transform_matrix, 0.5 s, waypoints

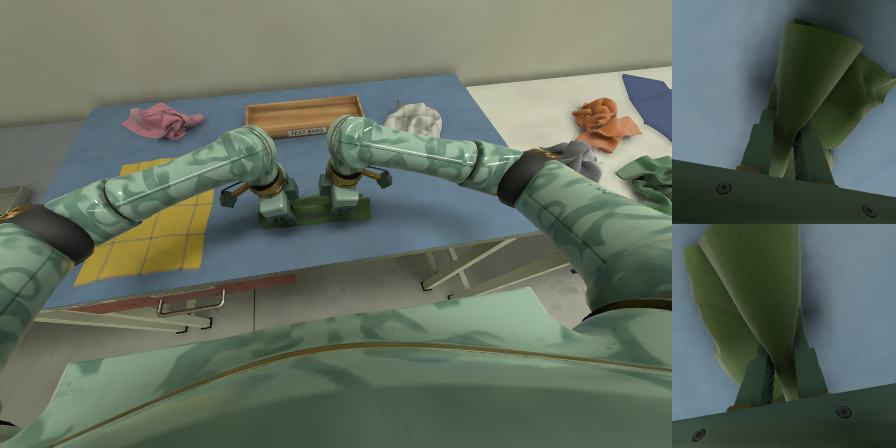R 419 -49 895, 0 17 -98, -100 0 -1, 18. L 418 56 894, 0 -17 -99, 100 0 0, 18. Base. Camera 127 -10 1366, 47 -7 -88, -15 -99 0
right matrix: 0.006 -1.000 0.005 0.419 -0.985 -0.005 0.175 -0.049 -0.175 -0.006 -0.985 0.895; gripper: 0.018
left matrix: 0.004 1.000 -0.001 0.418 0.985 -0.005 -0.170 0.056 -0.170 0.000 -0.986 0.894; gripper: 0.018
base: 0.000 0.000 0.000

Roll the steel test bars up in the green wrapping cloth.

right matrix: -0.001 -1.000 0.008 0.418 -0.985 0.002 0.172 -0.049 -0.172 -0.008 -0.985 0.894; gripper: 0.011
left matrix: -0.009 1.000 0.003 0.418 0.985 0.009 -0.171 0.056 -0.171 0.001 -0.985 0.892; gripper: 0.012
base: 0.000 0.001 0.000
